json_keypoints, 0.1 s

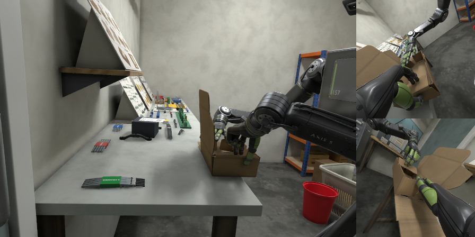R 496 -130 849, 14 45 -88, 40 79 47, 30, tips 55 104 73, 27 144 97, 4 153 102, -18 145 97, -39 122 85. L 478 100 913, 2 -23 -97, -11 97 -23, 39, tips 15 -20 124, 24 -73 126, 6 -73 125, -10 -41 66, -21 -39 59. Base. Camera 722 729 1144, -7 -98 -19, -100 6 5
{"right": {"points": [479.7, -184.4, 955.0, 486.6, -149.8, 837.6, 506.4, -110.5, 860.9], "thumb": [55.0, 103.8, 73.2], "index": [26.6, 143.7, 96.5], "middle": [3.9, 153.3, 102.2], "ring": [-18.0, 145.1, 97.4], "little": [-39.5, 122.3, 85.5]}, "left": {"points": [476.0, 127.7, 1030.0, 474.9, 128.2, 906.5, 481.2, 71.6, 920.1], "thumb": [14.9, -19.8, 124.3], "index": [23.7, -73.4, 125.5], "middle": [6.2, -73.4, 124.7], "ring": [-9.6, -40.6, 65.7], "little": [-21.3, -39.2, 59.3]}, "base": [0.0, 0.0, 0.000]}

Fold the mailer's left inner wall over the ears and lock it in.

{"right": {"points": [473.1, -182.1, 943.5, 477.4, -151.8, 824.6, 498.2, -109.8, 847.5], "thumb": [57.5, 101.3, 77.2], "index": [26.6, 143.8, 96.4], "middle": [3.9, 152.4, 103.0], "ring": [-19.5, 136.4, 105.9], "little": [-39.3, 122.8, 85.1]}, "left": {"points": [476.6, 127.3, 1029.4, 475.5, 127.5, 906.0, 481.7, 71.8, 919.3], "thumb": [15.0, -21.4, 124.3], "index": [23.7, -73.3, 125.5], "middle": [6.2, -72.6, 124.5], "ring": [-9.7, -40.9, 65.3], "little": [-21.1, -39.3, 58.5]}, "base": [0.1, -0.1, 0.000]}
